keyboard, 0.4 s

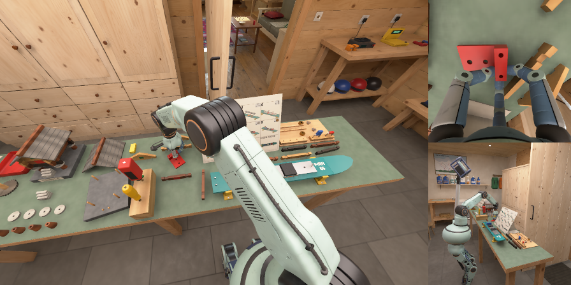R -199 653 448, 0 100 1, -15 -1 99, 15, tips 0 -15 145, 17 10 146, -11 6 145. Base. Head -9 52. Camera 678, 0 78 62, 100 0 0

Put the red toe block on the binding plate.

> r22 x15 index 0 -1 -1 middle 0 1 0
